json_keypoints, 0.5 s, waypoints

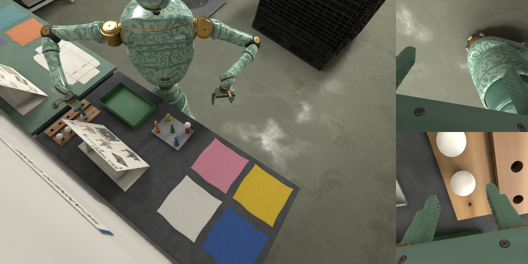R 271 -536 94, -1 1 -100, -72 -70 0, 58. L 322 340 100, 0 0 -100, 0 -100 0, 110. Base. Camera 1107 8 1227, -46 11 -88, 16 99 4
{"right": {"points": [271.8, -536.5, 213.7, 299.0, -508.4, 93.7, 242.8, -563.0, 93.7]}, "left": {"points": [321.7, 339.9, 220.4, 321.7, 275.0, 100.3, 321.7, 405.0, 100.4]}, "base": [0.0, 0.0, 0.000]}

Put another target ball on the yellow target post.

{"right": {"points": [271.3, -538.9, 149.0, 297.4, -510.8, 28.7, 241.2, -565.4, 29.3]}, "left": {"points": [321.8, 339.9, 220.3, 321.7, 275.0, 100.3, 321.8, 405.0, 100.4]}}
